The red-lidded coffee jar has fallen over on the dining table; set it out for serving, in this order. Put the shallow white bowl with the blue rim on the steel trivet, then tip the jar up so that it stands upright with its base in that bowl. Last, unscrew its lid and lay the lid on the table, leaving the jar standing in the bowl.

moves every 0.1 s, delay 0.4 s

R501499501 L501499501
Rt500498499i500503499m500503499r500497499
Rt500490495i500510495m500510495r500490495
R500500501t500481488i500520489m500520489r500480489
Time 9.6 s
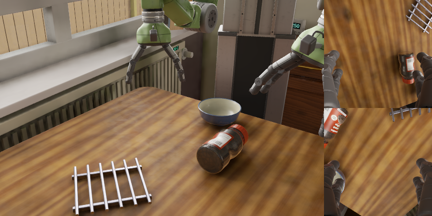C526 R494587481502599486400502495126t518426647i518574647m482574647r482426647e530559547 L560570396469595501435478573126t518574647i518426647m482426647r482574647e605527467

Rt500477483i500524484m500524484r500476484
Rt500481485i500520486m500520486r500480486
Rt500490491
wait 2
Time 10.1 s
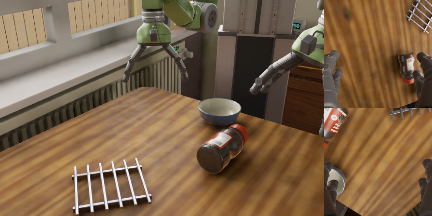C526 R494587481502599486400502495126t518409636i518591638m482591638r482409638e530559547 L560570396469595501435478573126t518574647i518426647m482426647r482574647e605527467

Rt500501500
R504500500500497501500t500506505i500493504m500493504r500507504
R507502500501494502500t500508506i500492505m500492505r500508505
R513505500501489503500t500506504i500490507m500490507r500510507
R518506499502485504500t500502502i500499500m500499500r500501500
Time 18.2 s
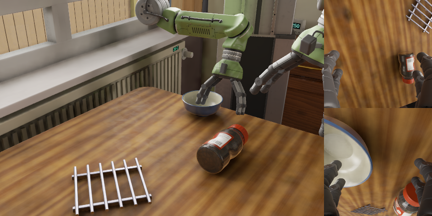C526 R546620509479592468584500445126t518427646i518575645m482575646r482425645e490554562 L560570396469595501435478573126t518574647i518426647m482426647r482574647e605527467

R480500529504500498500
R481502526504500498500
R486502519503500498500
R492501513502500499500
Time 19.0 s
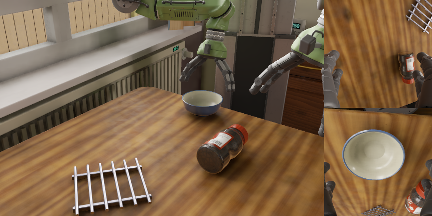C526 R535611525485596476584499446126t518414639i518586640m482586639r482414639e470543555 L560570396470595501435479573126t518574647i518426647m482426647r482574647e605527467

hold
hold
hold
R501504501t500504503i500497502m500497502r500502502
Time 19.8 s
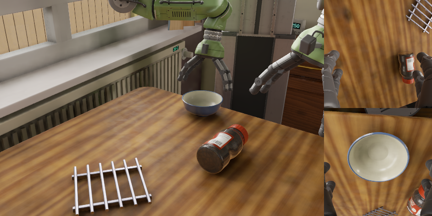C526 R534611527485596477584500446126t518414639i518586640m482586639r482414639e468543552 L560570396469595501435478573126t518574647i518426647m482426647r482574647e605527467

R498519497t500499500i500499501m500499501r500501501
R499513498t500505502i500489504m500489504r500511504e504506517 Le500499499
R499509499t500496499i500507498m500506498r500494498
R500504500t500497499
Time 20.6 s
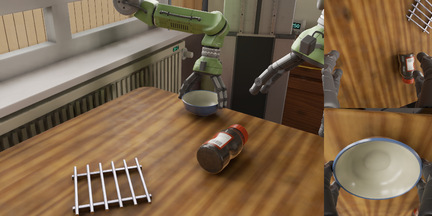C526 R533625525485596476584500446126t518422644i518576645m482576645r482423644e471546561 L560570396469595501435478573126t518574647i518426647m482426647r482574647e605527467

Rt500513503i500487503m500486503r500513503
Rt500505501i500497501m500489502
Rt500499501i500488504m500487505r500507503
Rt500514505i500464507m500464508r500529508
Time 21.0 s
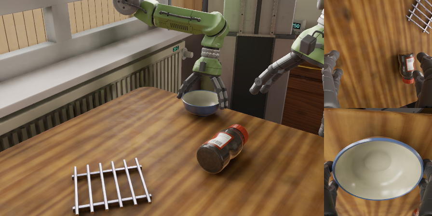C526 R533626525485596476584500446126t518423644i518578644m482579644r482421644e471546562 L560570396469595501435478573126t518574647i518426647m482426647r482574647e605527467

Rt500532505i500440502m500441503r500552505
Rt500541505i500439499m500436499r500562502
Ri500443499m500437499r500562502
Rt499537505i500446500m500437499
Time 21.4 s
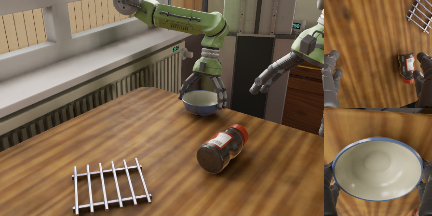C526 R533626525485596476584500446126t518427646i518572646m482573646r482426645e471546562 L560570396469595501435478573126t518574647i518426647m482426647r482574647e605527467

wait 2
R501495501
R501488501
R501477500
R501468499500499500500
R500464494
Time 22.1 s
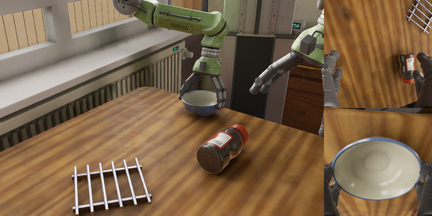C526 R533625525486596477584500446120t519429646i518565647m482570647r482427646e471546562 L560570396469595501435478573126t518574647i518426647m482426647r482574647e605527467

R500466488500499501500
R500475479500499501500
R499484472
R497492466499499500500
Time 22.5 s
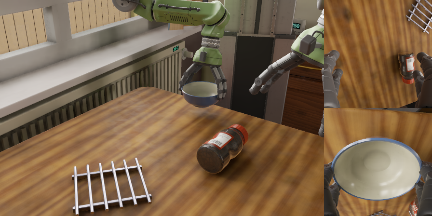C526 R533615524486596477585499447120t519429646i518565647m482570647r482427646e470544564 L560570396469595501435478573126t518574647i518426647m482426647r482574647e605527467

R496497462
R495499460499499501500
R494499458499498501500
R490500456
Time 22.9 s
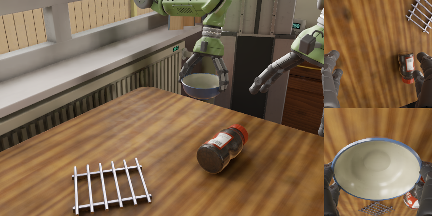C526 R532606514486596477585500448120t519429646i518565647m482570647r482427646e487545585 L560570397469595501435478573126t518574647i518426647m482426647r482574647e605527467

R485499452500499500500
R479498451500498500500t499538505i501447500m500438499
R474498450
R471499452499498500500
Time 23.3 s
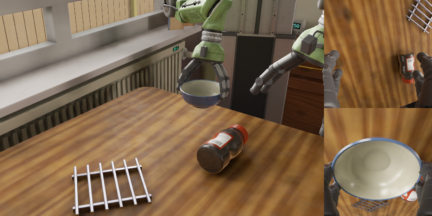C526 R530606497486596476587500450120t519429646i518565647m482570647r482427646e513554586 L560570396469595501435478573126t518574647i518426647m482426647r482574647e605527466

R468499453
R465499455499498501500
R462499457
R461498459499498501500
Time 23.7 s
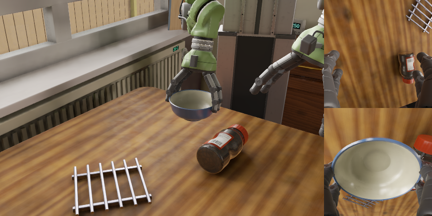C526 R520606476487596476588500452120t519429646i518565647m482570647r482427646e527563569 L560570396469595501435478573126t518574647i518426647m482426647r482574647e605527467

R461498460
R461499460500499501500
R461499459500498500500
R461501460
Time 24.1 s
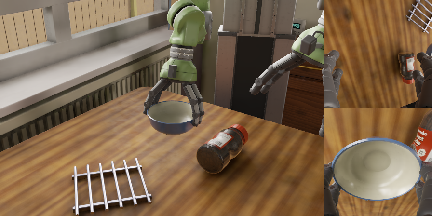C526 R502606455488596476589500455120t519429646i518565647m482570647r482427646e528566543 L560570396469595501435478573126t518574647i518426647m482426647r482574647e605527467

R462503461499498501500
R469511468
R479520478499499501500
R491523489t499539505m501439500r501561502
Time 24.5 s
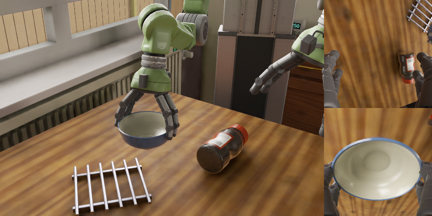C526 R487606439489596476590499456120t519429646i518565647m482570647r482427646e522564527 L560570396469595501435479573126t518574647i518426647m482426647r482574647e605527467

R499518497 L501499502
R503510501
hold
hold
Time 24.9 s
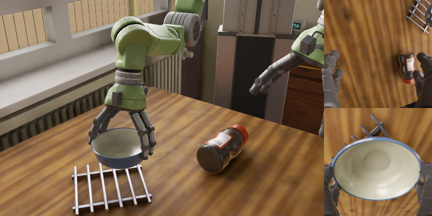C526 R475612427489596475591500458120t519429646i518565647m482570647r482427646e514561513 L560570396469595501435478573126t518574647i518426647m482426647r482574647e605527467

hold
R501503500
R502507500
R502510500i501448501m501439500r501562502
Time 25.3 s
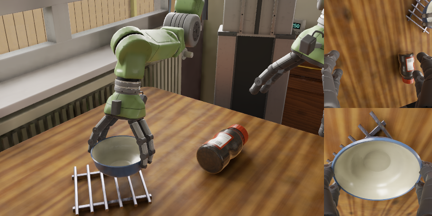C526 R475615427488596475591500458120t519429646i518565647m482570647r482427646e514561513 L560570396469595501435478573126t518574647i518426647m482426647r482574647e605527467

R502510499
R502508499t499540505i501448501m501439500r501562502
R502506500t499530505i501460503m501454504r501546505
R502504501t500510503i500486504m500484504r500515505
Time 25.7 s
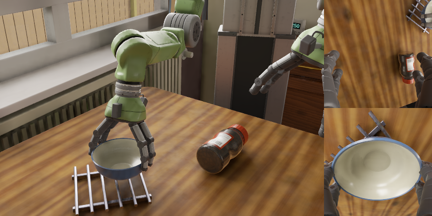C526 R475618427488596475591500458120t519429646i518565647m482570647r482427646e514561513 L560570396469595501435478573126t518574647i518426647m482426647r482574647e605527467

Rt500499500i500500501m500500501r500500501
Rt500499500i500500501m500501500r500499500
Rt500499501i500498502m500501501r500500501
Rt500500501i500498502m500500501r500500501
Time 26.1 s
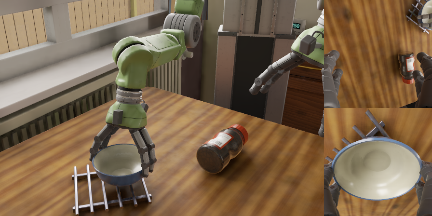C526 R475621426488596475591500458121t519429646i518566647m482571647r482427646e514562513 L560570396469595501435478573126t518574647i518426647m482426647r482574647e605527467

Rt500497500i500503501m500503499r500497499
Rt500494496i500509496m500508495r500493495
Rt499494496i500510495m500509494
Ri500509495m500505497r500496497
R501499501500499500500t500499500i500504498r500500501
Rt500501501i500500499m500499501r500502501
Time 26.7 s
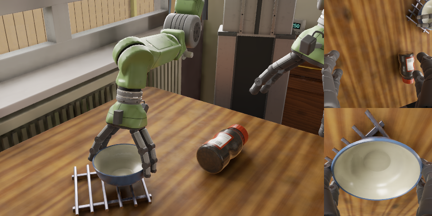C526 R475621426488596474591500458126t519423645i518573646m482575646r482422645e514562513 L560570396469595501435478573126t518574647i518426647m482426647r482574647e605527467

R500499501500500500500i500498501
R500499501
hold
hold
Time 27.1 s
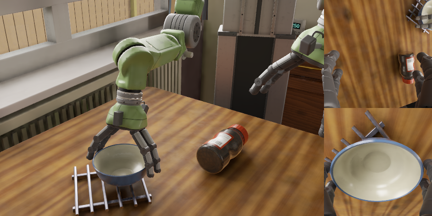C526 R476622426489596475591500459126t518417641i518583642m482582642r482417641e514562513 L560570396469595501435478573126t518574647i518426647m482426647r482574647e605527467

R501494502t500496497i500504497m500504497r500496497 L500501505t500494500i500506500m500506500r500494500
R502488504 L499504510499499500500t500489500i500511500m500511500r500489500
R503478507t500497498r500496498 L497509518498498499500t500488500i500512500m500512500r500488500
R504468510 L494513526498498499500t500497501i500506502m500506502r500494502
R504458514499497500500 L492518535497497498500t500485502i500524503m500524503r500476503
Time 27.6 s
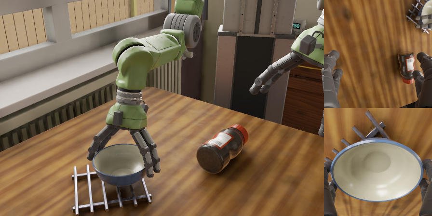C526 R476621426489596475591500459126t518417642i518582642m482582642r482418642e514562513 L560570397469595501435478573126t518573647i518427647m482427647r482573647e605527467

R503452518498493500500t500504503i500498502m500498502r500502502 L490522541496496498500t500502499i500501499m500501499r500499499
R500450523497490501500t500510506i500492505m500492505r500508505 L489525544496496498500t500501499i500498498m500498498r500502498
R496451527497489501500t500513507i500489507m500488507r500513507 L488526546496496498500t500500499i500501499m500501499r500499499
R493454531497488501500t500511505i500488506m500487506r500514506 L488526546496496498500t500500499i500495499m500495499r500505499
